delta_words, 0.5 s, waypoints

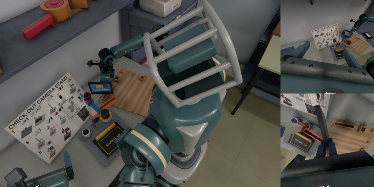R -204 800 707, -17 98 1, -3 -2 100, 12. L -261 501 164, -42 50 76, 90 14 41, 110. Base. Camera 1039, -1 78 62, 100 1 0

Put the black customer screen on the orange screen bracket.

R right 9 up 1 near 20 ccw 21 close 4 L right 0 B500500500
